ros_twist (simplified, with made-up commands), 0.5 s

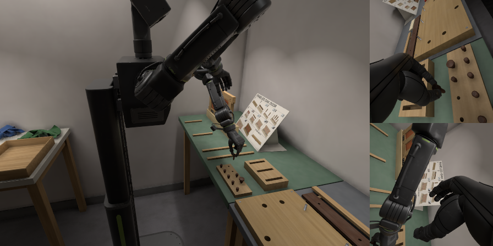R 394 43 424, 28 -11 -95, 60 79 9, 63, tips 13 2 104, 18 77 105, 3 77 105, -11 77 102, -23 78 90. L 455 -27 122, 1 -1 -100, -43 90 -1, 2, tips 13 -29 104, 14 -50 105, 6 -38 53, -8 -34 48, -18 -34 44. Base. Camera 32 -768 640, 21 90 -39, 97 -23 0

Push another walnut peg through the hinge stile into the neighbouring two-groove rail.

right_twist: {linear: {x: 0.000, y: 0.000, z: 0.000}, angular: {x: 0.00, y: 0.00, z: 0.00}}
right_gripper: {position: 0.063}
right_thumb: {thumb_x: 0.000, thumb_y: 0.000, thumb_z: 0.000}
right_index: {index_x: 0.000, index_y: 0.000, index_z: 0.000}
right_middle: {middle_x: 0.000, middle_y: 0.000, middle_z: 0.000}
right_ring: {ring_x: 0.000, ring_y: 0.000, ring_z: 0.000}
right_little: {little_x: 0.000, little_y: 0.000, little_z: 0.000}
left_twist: {linear: {x: 0.000, y: 0.001, z: 0.006}, angular: {x: 0.00, y: 0.00, z: 0.00}}
left_gripper: {position: 0.001}
left_thumb: {thumb_x: 0.000, thumb_y: 0.000, thumb_z: 0.000}
left_index: {index_x: 0.000, index_y: 0.000, index_z: 0.000}
left_middle: {middle_x: 0.000, middle_y: 0.000, middle_z: 0.000}
left_ring: {ring_x: 0.000, ring_y: 0.000, ring_z: 0.000}
left_little: {little_x: 0.000, little_y: 0.000, little_z: 0.000}
cmd_vel: {linear: {x: 0.000, y: 0.000}, angular: {z: 0.000}}
